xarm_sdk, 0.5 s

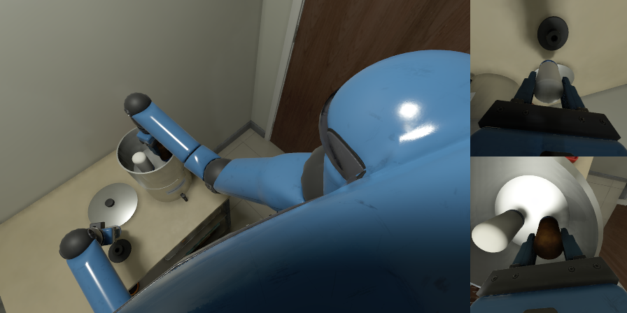R 603 -81 259, 0 0 -100, 45 -89 0, 48. L 465 236 153, 34 2 -94, 43 89 18, 49. Base. Head -37 60. Camera 83 -40 948, 40 -30 -87, -61 -80 0
right.set_servo_cartesian([602.9, -81.5, 258.8, 179.8, -0.1, 27.0])
right.set_gripper_position(438)
left.set_servo_cartesian([464.6, 236.1, 153.2, 169.4, 17.2, 151.2])
left.set_gripper_position(443)
base.move(0.0, 0.0, 0.0)
head.move(-37.2, 60.1)

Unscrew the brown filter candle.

right.set_servo_cartesian([603.1, -81.4, 255.5, 179.8, -0.1, 34.0])
right.set_gripper_position(348)
left.set_servo_cartesian([464.7, 236.1, 153.6, 169.4, 17.3, 151.2])
left.set_gripper_position(341)
base.move(0.0, -0.1, 0.0)
